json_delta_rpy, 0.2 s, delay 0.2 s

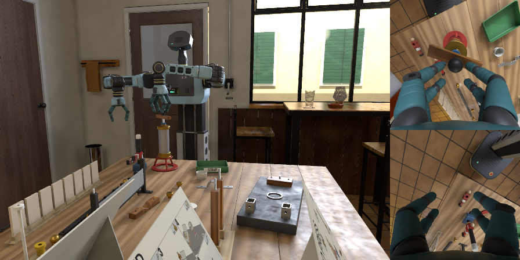R 379 -299 251, 0 0 -100, -57 82 0, 66, tips 19 -41 131, 19 41 131, -19 41 131, -19 -41 131. L 495 34 326, 0 0 -100, 25 97 0, 36, tips 18 26 131, 19 -26 131, -19 -26 131, -19 26 131. Base. Camera 1956 734 514, -93 -32 -18, -33 95 -1

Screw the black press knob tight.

{"left": {"grip": 0.30}}
